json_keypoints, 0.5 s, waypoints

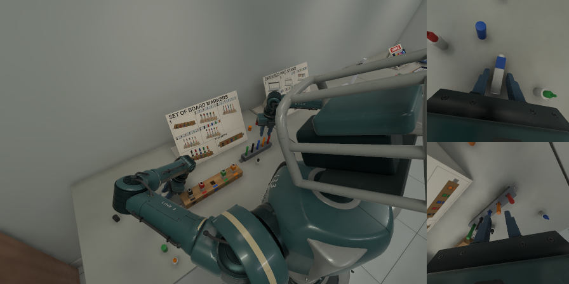R 463 -305 126, 0 0 -100, -48 -88 0, 30. L 482 272 18, 12 56 -82, 98 -20 0, 37. Base. Camera -17 331 811, 59 -38 -71, -54 -84 0
{"right": {"points": [462.0, -304.5, 246.0, 474.4, -282.7, 126.0, 450.6, -326.6, 126.0]}, "left": {"points": [467.2, 205.0, 116.0, 509.3, 266.4, 17.6, 453.7, 277.9, 17.4]}, "base": [0.0, 0.0, 0.000]}

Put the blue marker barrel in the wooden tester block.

{"right": {"points": [462.0, -303.9, 245.6, 474.4, -282.1, 125.6, 450.6, -326.1, 125.6]}, "left": {"points": [467.2, 204.8, 128.3, 511.9, 265.5, 29.9, 451.2, 278.8, 30.2]}, "base": [-0.1, 0.0, 0.000]}
